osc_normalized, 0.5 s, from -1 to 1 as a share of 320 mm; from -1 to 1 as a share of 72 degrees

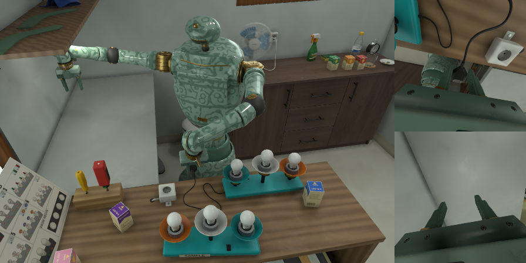R 367 -658 271, 0 0 -100, -49 87 0, 66. L 573 112 115, -22 -15 -96, 50 -86 2, 34. Base. Camera 1321 448 949, -73 -30 -61, -36 93 -3

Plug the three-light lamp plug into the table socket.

[0.001, 0.000, -0.004, 0.000, 0.000, 0.000, -0.20, -0.001, 0.000, 0.002, 0.000, 0.000, 0.000, 0.99, 0.000, 0.000, 0.000]
